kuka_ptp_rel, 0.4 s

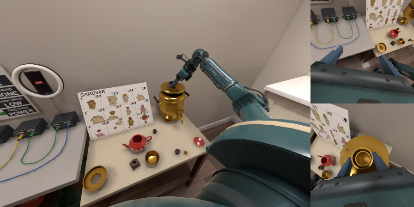R joints 53 66 -25 78 -95 85 -26, 546 -475 288, 50 28 -82, 47 -88 -1, 59. L joints -6 63 39 123 -83 86 -17, 389 352 316, 53 -48 -70, -67 -74 0, 110. Torso joints 325. Base. Camera 103 -48 569, 68 -44 -58, -55 -84 0

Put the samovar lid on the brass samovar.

R: PTP_REL {A1 -1.74, A2 0.31, A3 0.04, A4 0.46, A5 0.16, A6 -1.58, A7 0.03}
R: GRIP(49.3)
